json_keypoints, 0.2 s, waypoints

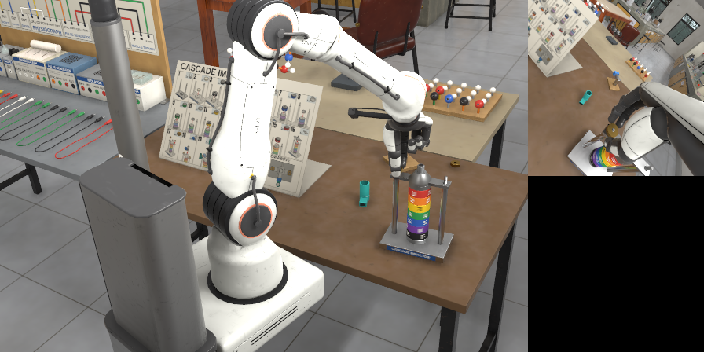R 578 -9 233, 1 -1 -100, 86 50 0, 30, tips 21 41 176, 34 92 178, 9 93 178, -14 57 94, -31 56 83. Base. Camera -611 -814 1083, 58 63 -52, 71 -70 -7
{"arm": {"points": [577.0, -8.4, 353.3, 555.9, -22.0, 233.3, 599.4, 3.5, 233.4], "thumb": [20.7, 40.7, 176.4], "index": [33.9, 92.2, 178.0], "middle": [9.3, 92.6, 178.3], "ring": [-13.7, 56.8, 93.8], "little": [-30.7, 56.4, 82.6]}, "base": [0.0, 0.0, 0.000]}

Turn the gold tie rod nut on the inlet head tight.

{"arm": {"points": [578.0, -9.2, 352.6, 561.4, -28.3, 232.6, 594.4, 9.7, 232.5], "thumb": [19.9, 41.0, 176.4], "index": [33.9, 91.8, 178.0], "middle": [9.3, 91.8, 178.3], "ring": [-13.7, 56.9, 92.9], "little": [-30.4, 56.5, 82.8]}, "base": [-0.6, -1.1, 0.000]}
